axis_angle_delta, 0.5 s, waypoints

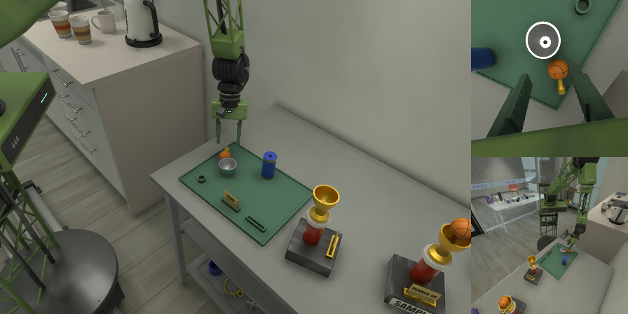R 724 88 101, -3 -27 -96, -99 16 -1, 54. Base. Camera 643 -708 766, 10 73 -67, 99 -10 4

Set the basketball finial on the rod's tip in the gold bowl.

position: -0.7 1.5 -0.7; rotation: 0.47 0.15 -0.87 2.8
base: 0.0 0.0 0.0
